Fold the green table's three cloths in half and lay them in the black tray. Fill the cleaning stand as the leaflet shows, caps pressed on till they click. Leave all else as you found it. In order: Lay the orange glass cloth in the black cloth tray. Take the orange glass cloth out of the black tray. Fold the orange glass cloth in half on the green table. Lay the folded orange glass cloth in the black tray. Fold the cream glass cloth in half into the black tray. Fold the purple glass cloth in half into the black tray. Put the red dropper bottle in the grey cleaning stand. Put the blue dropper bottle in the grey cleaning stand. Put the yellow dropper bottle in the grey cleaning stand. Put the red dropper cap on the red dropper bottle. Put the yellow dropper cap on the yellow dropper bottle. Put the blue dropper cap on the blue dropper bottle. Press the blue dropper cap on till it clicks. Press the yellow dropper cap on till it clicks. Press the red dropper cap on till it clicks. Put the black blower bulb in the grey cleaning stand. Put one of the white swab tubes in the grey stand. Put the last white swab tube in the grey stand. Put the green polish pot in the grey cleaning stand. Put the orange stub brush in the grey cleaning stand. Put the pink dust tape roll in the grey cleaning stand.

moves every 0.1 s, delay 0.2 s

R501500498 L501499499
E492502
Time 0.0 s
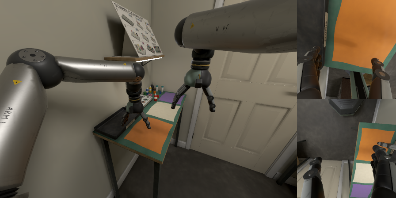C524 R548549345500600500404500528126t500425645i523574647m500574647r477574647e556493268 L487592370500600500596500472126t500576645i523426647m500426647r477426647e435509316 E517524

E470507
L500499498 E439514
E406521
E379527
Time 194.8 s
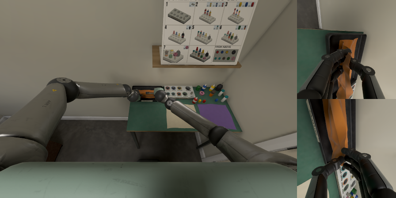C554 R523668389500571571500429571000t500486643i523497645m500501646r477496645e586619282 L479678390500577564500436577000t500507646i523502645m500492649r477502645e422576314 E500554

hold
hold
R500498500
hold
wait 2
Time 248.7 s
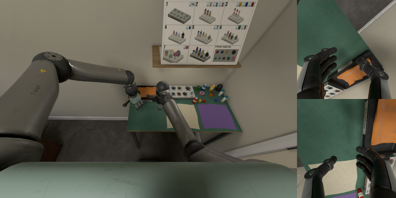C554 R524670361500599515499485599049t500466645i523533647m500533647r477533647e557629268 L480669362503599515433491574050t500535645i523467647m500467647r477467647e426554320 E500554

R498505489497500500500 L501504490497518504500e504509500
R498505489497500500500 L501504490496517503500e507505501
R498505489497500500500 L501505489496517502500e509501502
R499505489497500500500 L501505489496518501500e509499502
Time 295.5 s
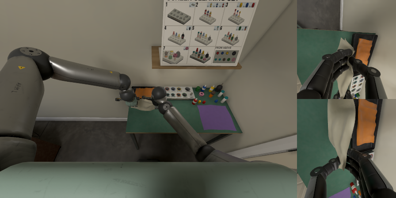C554 R518658358500591540499460591000t500482643i523496645m500499646r477497645e571631265 L478657358500591541500459591000t500514644i523504644m500498648r477502644e417549317 E500554

hold
hold
hold
hold
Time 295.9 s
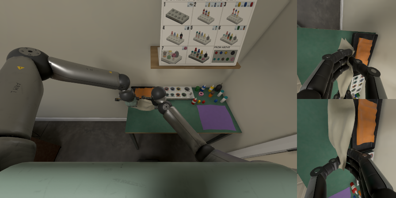C554 R517658359500591541499459591000t500482643i523496645m500499646r477497645e570630265 L477657358500591541500459591000t500514644i523504644m500498648r477502644e415549317 E500554

hold
hold
hold
hold
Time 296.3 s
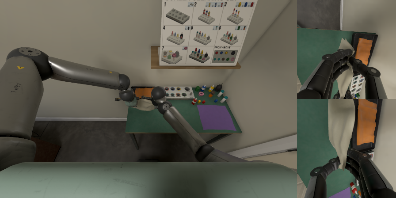C554 R517658359500591540499460591000t500482643i523496645m500499646r477497645e570630265 L477657358500591541500459591000t500514644i523504644m500498648r477502644e415549317 E500554

hold
hold
hold
hold
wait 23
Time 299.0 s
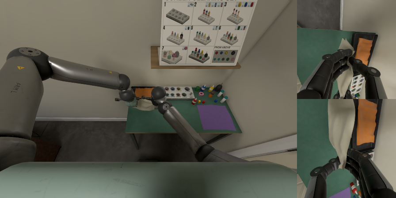C554 R517658359500591540499460591000t500482643i523496645m500499646r477497645e570630265 L477657358500591541500459591000t500514644i523504644m500498648r477502644e416549317 E500554

hold
hold
hold
hold
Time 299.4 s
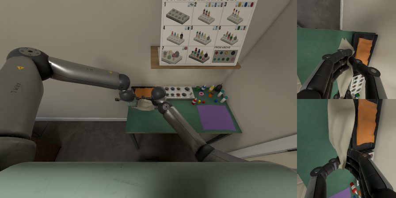C554 R517658359500591540499460591000t500482643i523496645m500499646r477497645e570630265 L477657358500591541500459591000t500514644i523504644m500498648r477502644e416549317 E500554

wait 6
R500499500 L500499500
R501499505501500500500 L500499505501500500500
R501500512502500500500 L500499512502500500500
R501501519503500500500 L501499519503500500500
R502501524504500500500 L501499524503500500500
R503501526504500500500 L501500526503500500500
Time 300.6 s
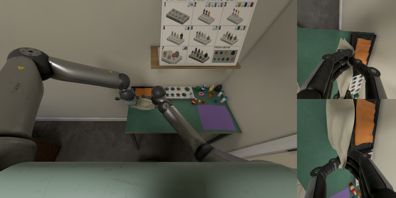C554 R517658362500591542499458591000t500482643i523496645m500499646r477497645e569630267 L476657361500591542500458591000t500514644i523504644m500498648r477502644e416549317 E500554

R502501526504500500500 L501499526504500500500
R502501526505500500500 L501499525504500500500
R502501526505500501500 L500499526504500500500
R501501525505500501500 L500499526504500500500e510501503
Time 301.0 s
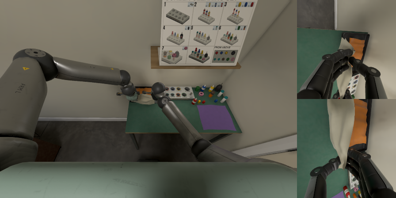C554 R518659373500589546499454589000t500482643i523496645m500499646r477497645e566628271 L477657372500589546500454589000t500514644i523504644m500498648r477502644e418551317 E500554

R501502525505500500500 L500499525504500500500
R502502525505500500500 L501499525504500500500
R502502526505500500500 L501500525504500500500
R501502526505500500500 L501500525504500500500
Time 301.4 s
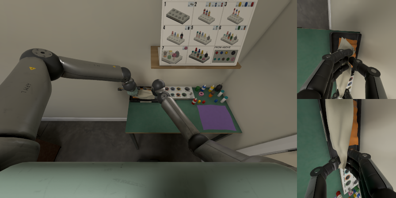C554 R518660385500585553500447585000t500482643i523496645m500499646r477497645e563626276 L477657384500586551500449586000t500514644i523504644m500498648r477502644e422551319 E500554

R501503526505500500500 L500501526505500500500
R501503525504500500500 L500502526505500500500
R501504524504500500500 L500502524504500500500
R501504522504500500500 L500503522503500500500
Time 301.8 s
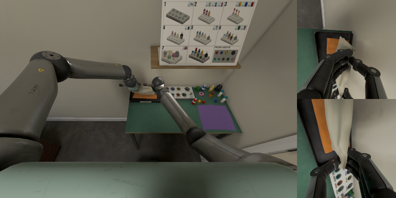C554 R519662397500581558500442581000t500482643i523496645m500499646r477497645e560622282 L477657396500583556499444583000t500514644i523504644m500498648r477502644e426554319 E500554

R501504519 L501504520
R500503515502500501500 L500503515502500500500
R500502509 L501501509
R501501503501500500500
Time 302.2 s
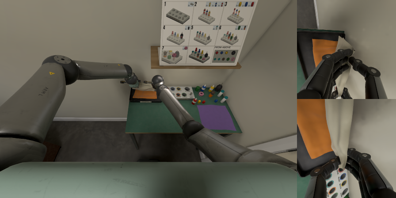C554 R519664408500579562500438579000t500482643i523496645m500499646r477497645e556617289 L476659407500581559499441581000t500514644i523504644m500498648r477502644e431558320 E500554

L500498500501500500500
L500499498
hold
L500499499
